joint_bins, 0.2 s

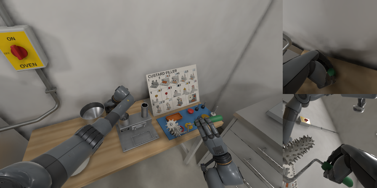R joints -14 8 -7 96 -28 61 7, 510 -170 227, 93 35 15, -30 43 85, 19, tips 17 25 124, 25 60 125, 6 60 124, -14 60 121. L joints 45 14 -17 40 -7 -91 103, 656 351 23, -6 -3 -100, 1 -100 3, 23, tips 17 -27 124, 25 -67 125, 6 -66 125, -13 -41 58. Torso joints 705. Base. Camera 134 18 670, 75 16 -64, 21 -98 0

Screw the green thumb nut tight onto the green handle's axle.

128 128 128 128 128 128 128 12 128 128 128 128 128 128 128 128 128 128 128 128 120 130 130 153 123 118 122 22 128 128 128 128 128 128 128 128 128 128 128 128 128 128 128 128
